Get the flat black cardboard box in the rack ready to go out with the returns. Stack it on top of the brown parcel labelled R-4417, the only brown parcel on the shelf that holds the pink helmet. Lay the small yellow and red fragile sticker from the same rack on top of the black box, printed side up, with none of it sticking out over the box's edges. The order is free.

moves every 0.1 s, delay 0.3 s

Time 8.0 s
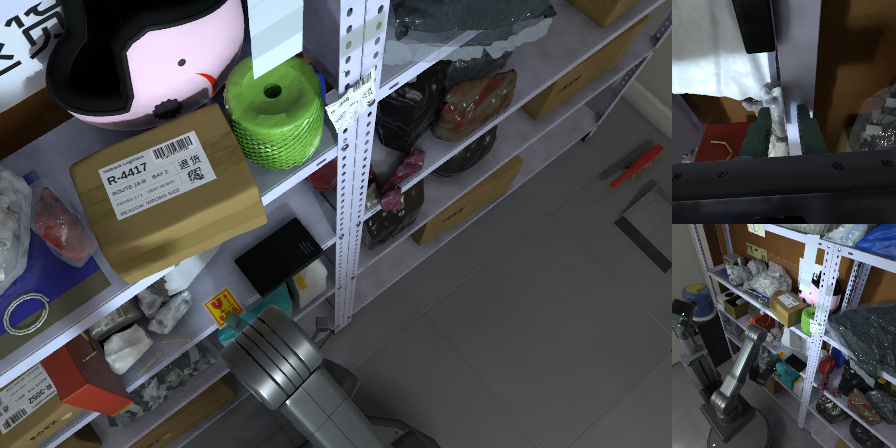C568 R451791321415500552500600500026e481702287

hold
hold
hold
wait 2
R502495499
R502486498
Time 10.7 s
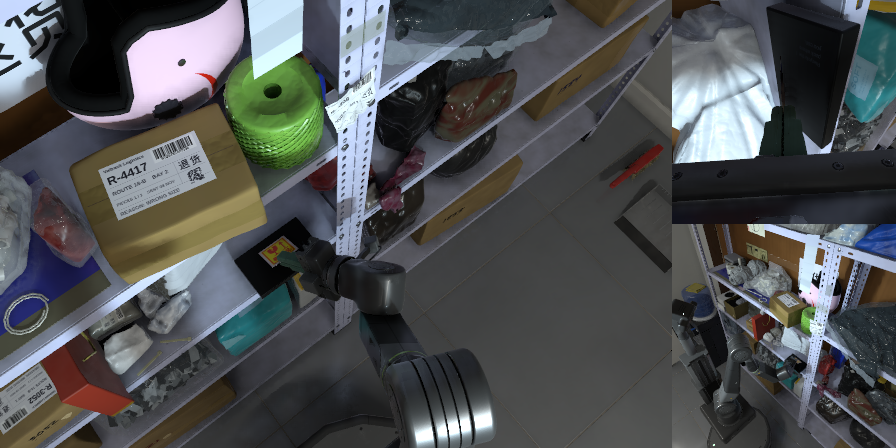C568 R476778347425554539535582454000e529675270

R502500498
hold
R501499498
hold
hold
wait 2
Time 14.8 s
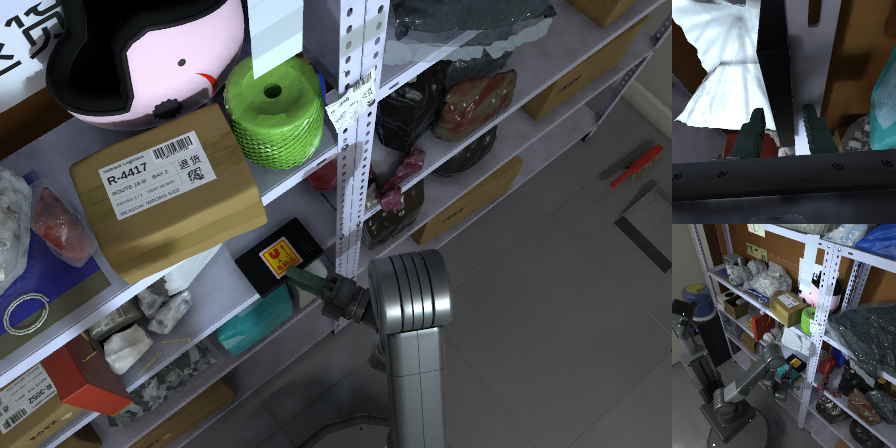C568 R479789342408500540500600500038e526700308

hold
hold
hold
hold
R500500499499500499500
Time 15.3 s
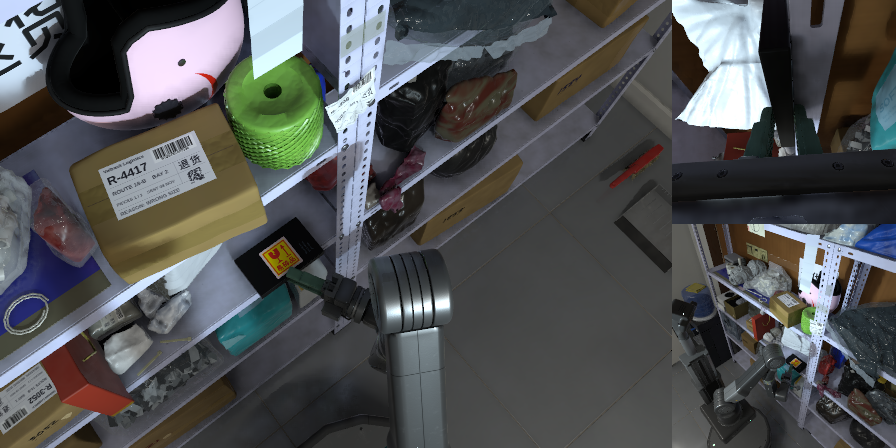C568 R479789342408499540499600501020e526700308

hold
R501498498
R502495497
R503491495
R503489495
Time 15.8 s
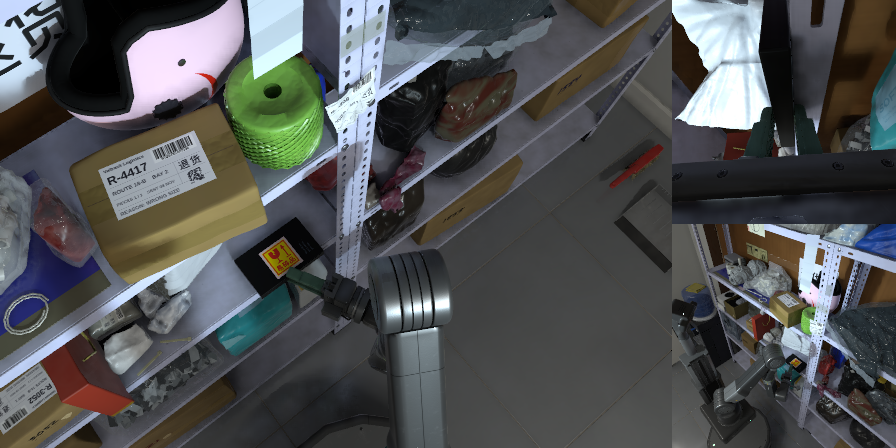C568 R479789342408499540499600501020e526700308

R502492497
R501496498
hold
R501499499
hold
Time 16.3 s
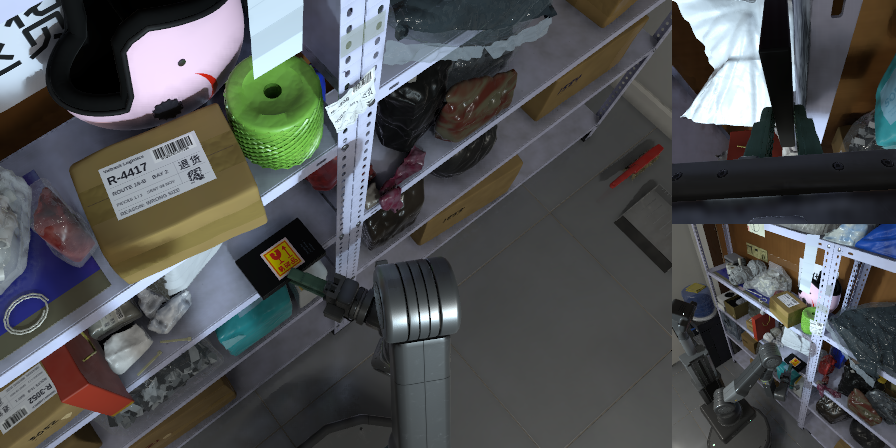C568 R480785341408500540500600500020e527696304

R502495497
R503487493501501501500
R506477489501502501500
R509469484500503500500
R511461480500504500500
R512456478501504501500
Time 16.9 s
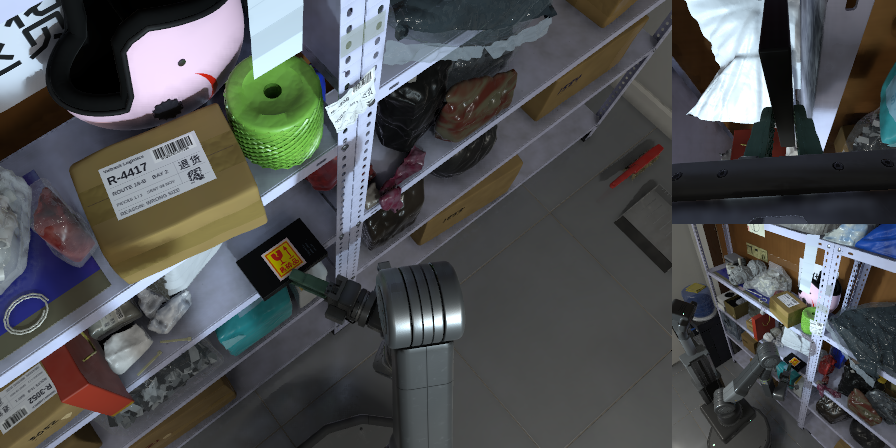C568 R481782339409500541500600500020e528693302

R513454479501504501500
R514453481500505501500
R515453483500505501500
R517452486501505501500
R519452490501505501500
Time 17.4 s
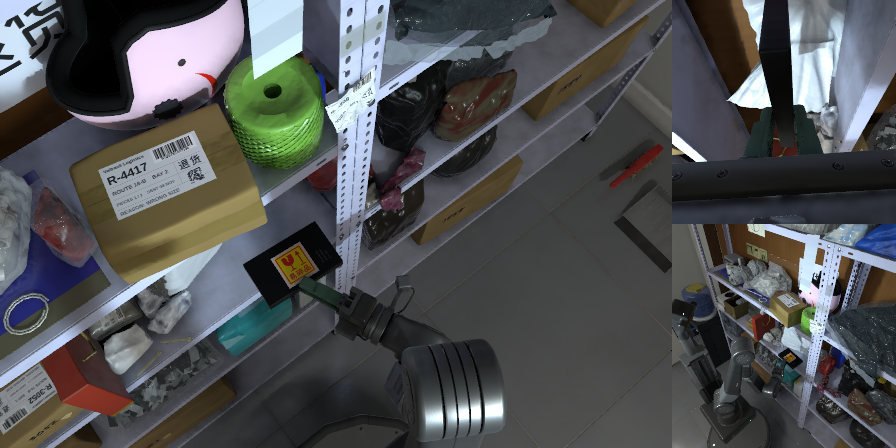C568 R488759328412500548500600500020e533676274

R520451494501506501500
R520451497501506501500
R519451499501506501500
R519451501501505501500
R518450501501505501500
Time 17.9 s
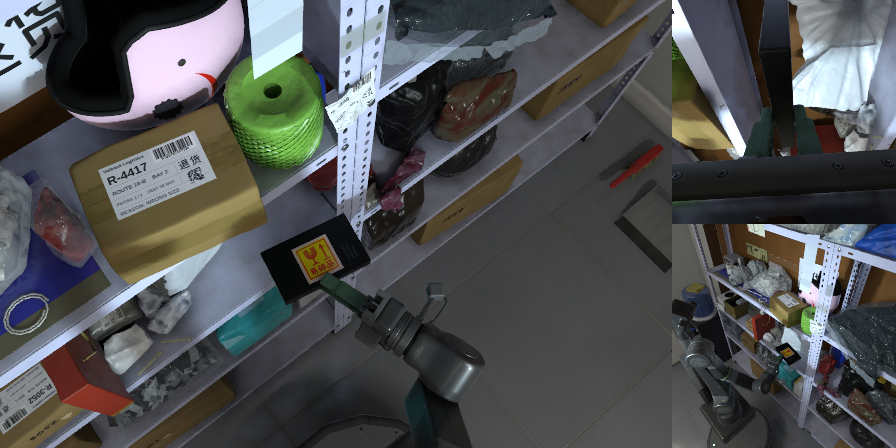C568 R498733323418499557499600500020e538668232

R516450502501505502500
R514449502501505502500
R512448502502505502500
R509448501502504502500
R505448501502503502500
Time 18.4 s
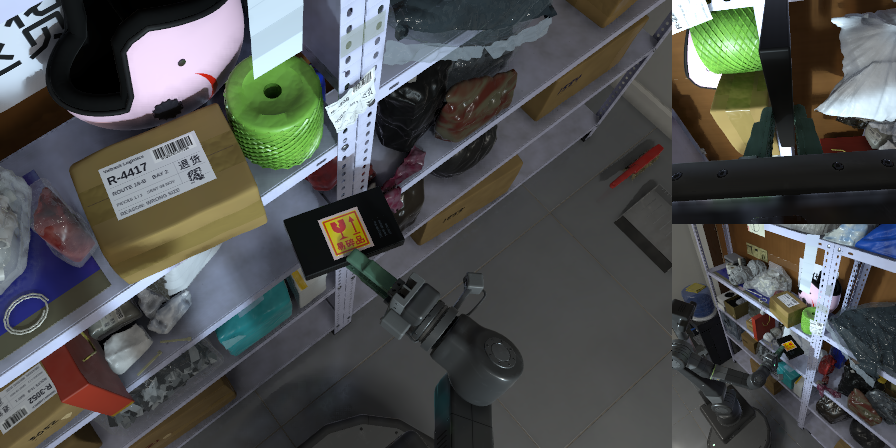C568 R507705323424497565497600501020e534671206

R500448501502503502500
R492449500502502502500
R483452499
R472460498500499501500
R462469496500498500500
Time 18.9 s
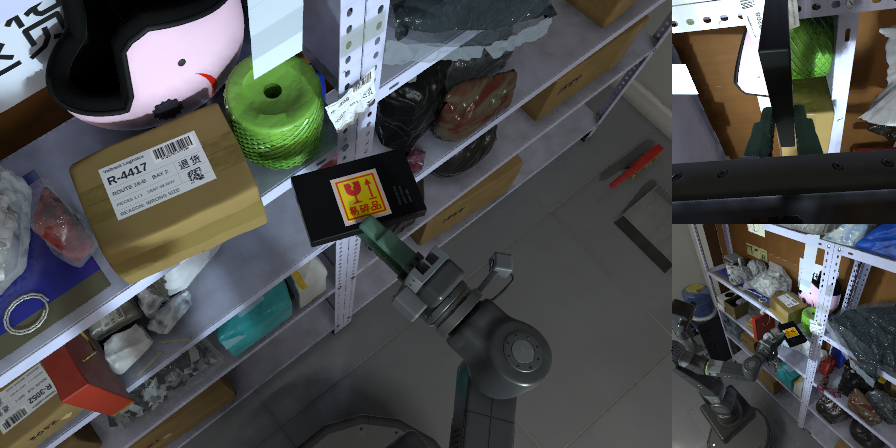C568 R509676324429493570495600504019e531674196

R455478495500496499500
R451488494500495499500
R449496494499494498500
R448500493499494498500
R450503494499494498500
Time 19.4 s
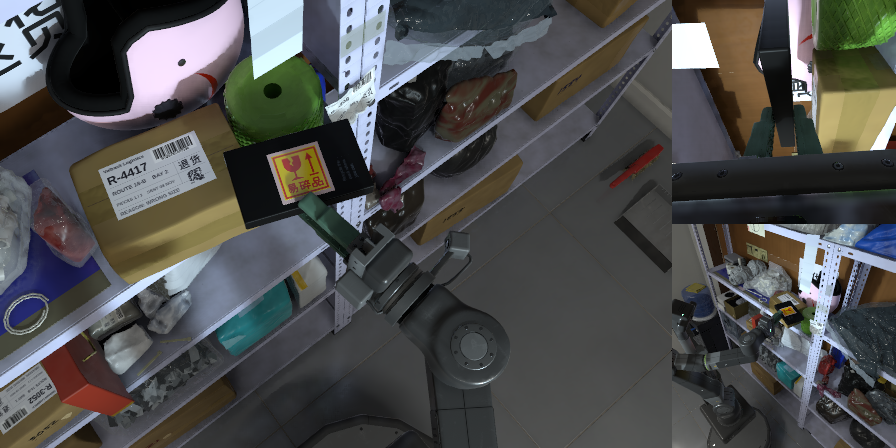C568 R489659322426494567495600503019e541675194

R454503494499494498500
R463503495499495498500
R473502496
R484502498500498499500
hold
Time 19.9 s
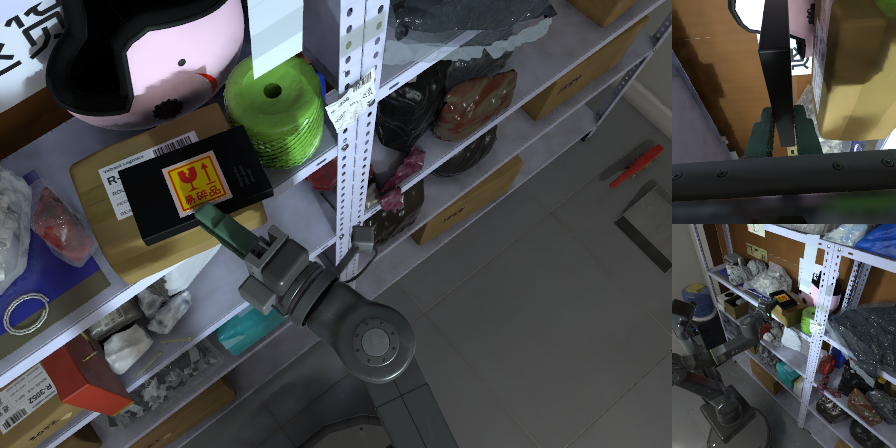C568 R463658318420498559498600501019e552672204

hold
hold
hold
hold
R501500501
hold
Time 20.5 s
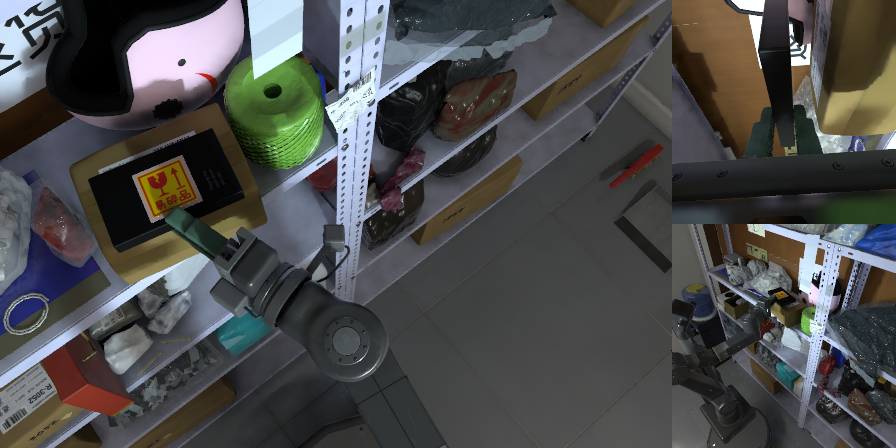C568 R457659318418500558500600500019e553671208

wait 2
R500506501500500500500
R500512501
R499515501
R500514500500500500500
R500513500
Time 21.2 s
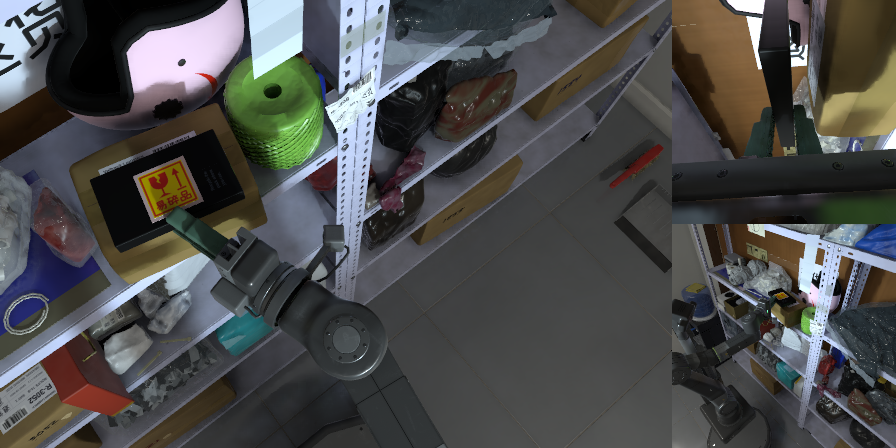C568 R456661318418500558500600500019e553671209

R501510500
hold
R501501500500500500500
hold
hold
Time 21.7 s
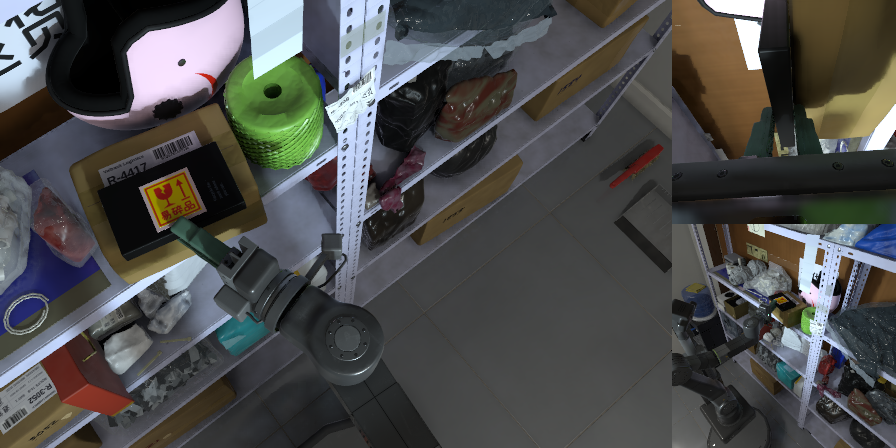C568 R456668318418500557500600500019e554671209

R501500500499500499515
hold
hold
hold
hold
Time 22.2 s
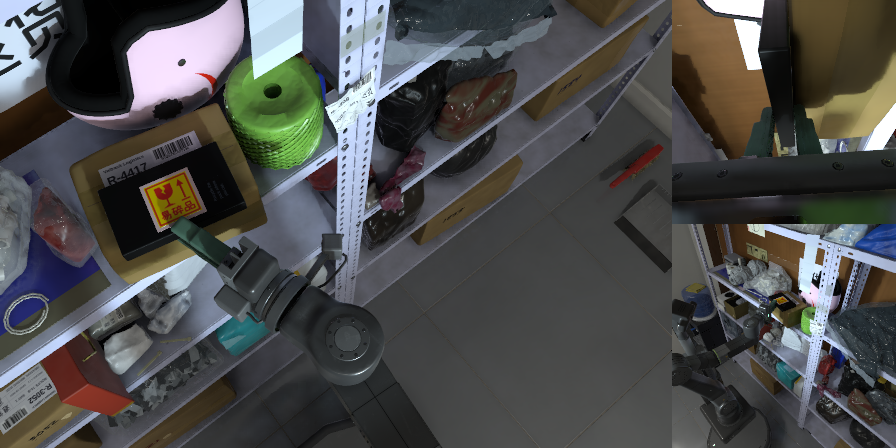C568 R456668318418501557500600500019e554671209

hold
R502500496
R506500490
R508499486
R507497488499500500500
R504495493497499499500
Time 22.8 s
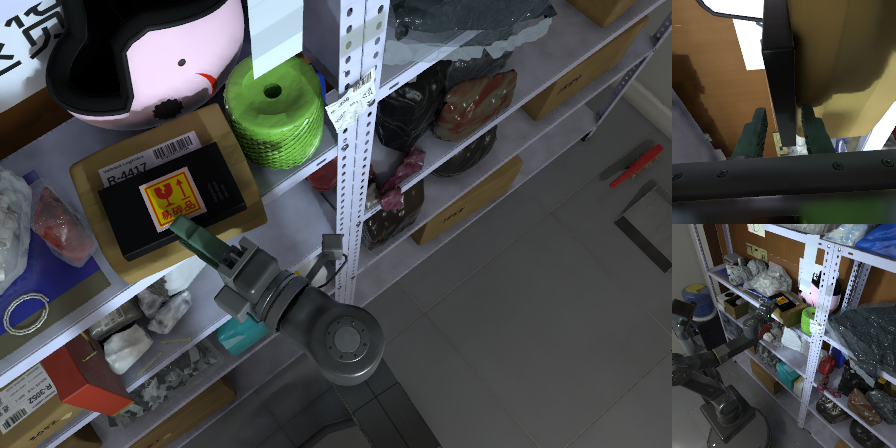C568 R456668318418501557501600499034e554671209

R501493497496499498500
R500493500495500498500
R499492501495500498500
R499492503495500497500
R498493506495500497500
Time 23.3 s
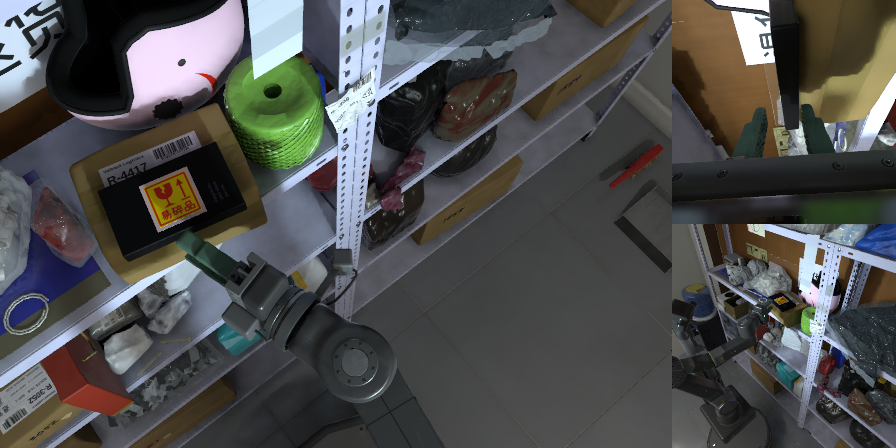C568 R459666313418504557502600496034e555673204

R497495509
R496498510499500500500
R496499510
R495499510
R495500511
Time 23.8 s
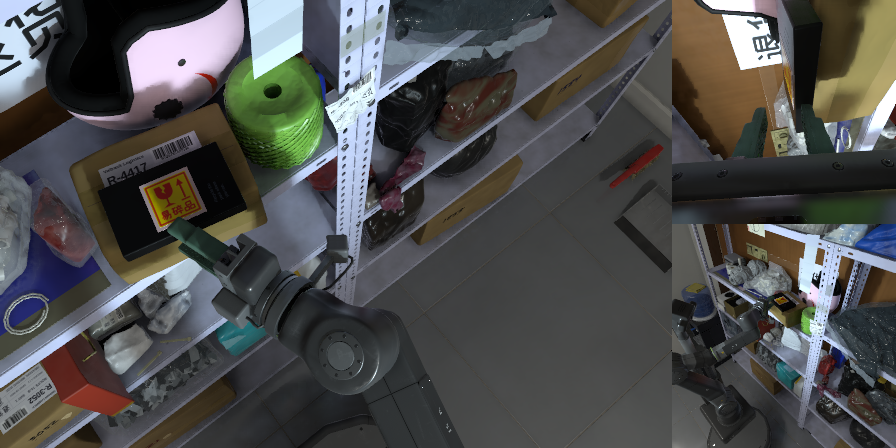C568 R457663315418513557507599488034e552672206

R496500511
R496500511
R496500511
R497500508
hold
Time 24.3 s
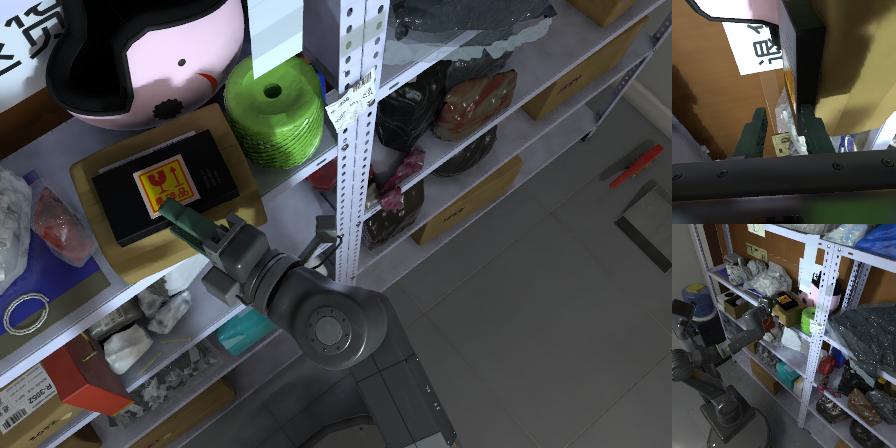C568 R454663321418513556506599487034e549670212

hold
R501499500
hold
R503499496
R506498489
R510495480
R514493472
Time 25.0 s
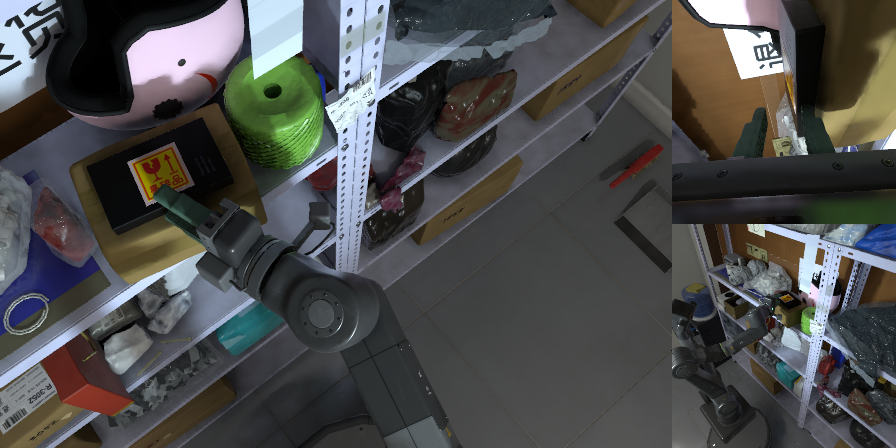C568 R453663324418513556506599487034e547669215

R517492468
R517493467
R515494472
R511495480
R506497489
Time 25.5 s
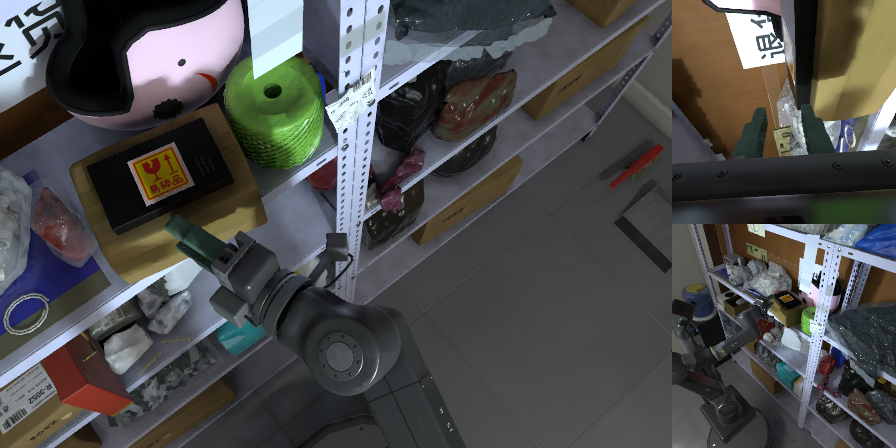C568 R458660312418512557506599487034e552672204

hold
hold
hold
hold
hold
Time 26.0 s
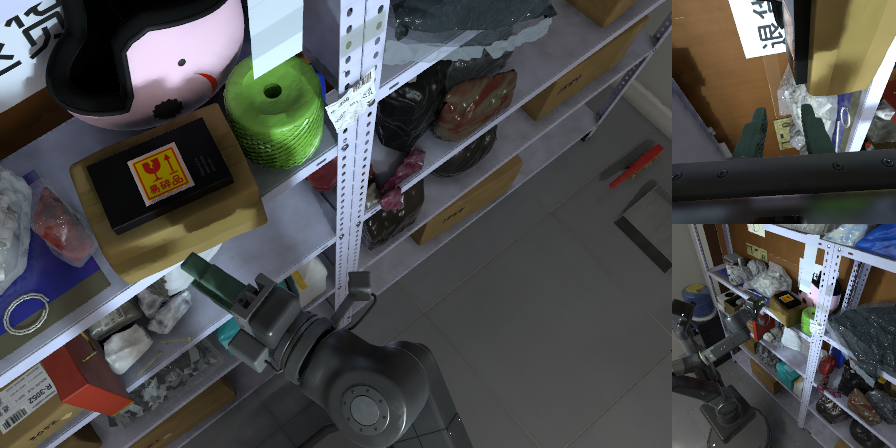C568 R463658302418512557506599487034e556676195

hold
hold
hold
hold
hold
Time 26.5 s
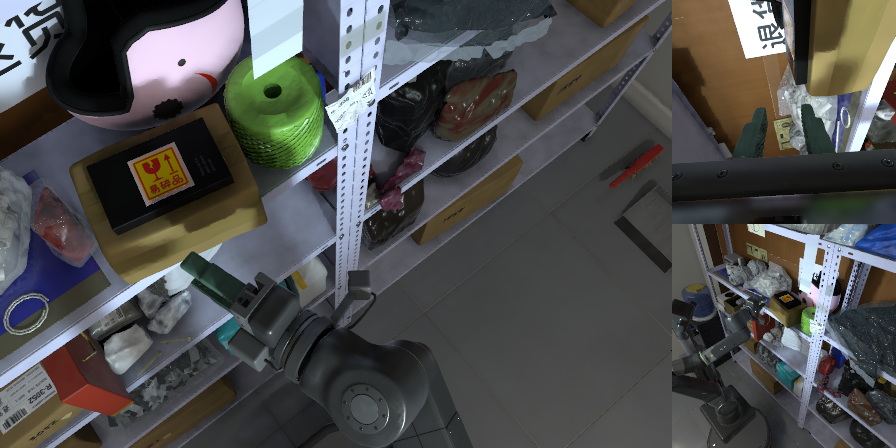C568 R463658303418512556506599487034e556676195

hold
hold
hold
hold
hold
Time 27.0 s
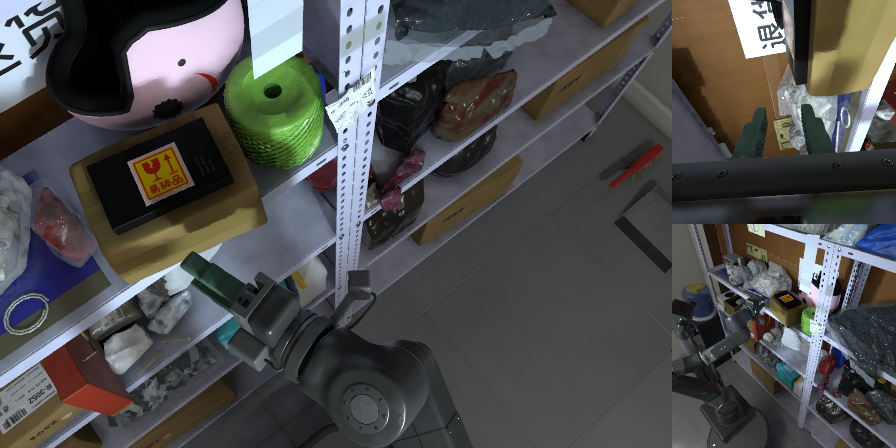C568 R463658303418512556506599487034e556676195

done
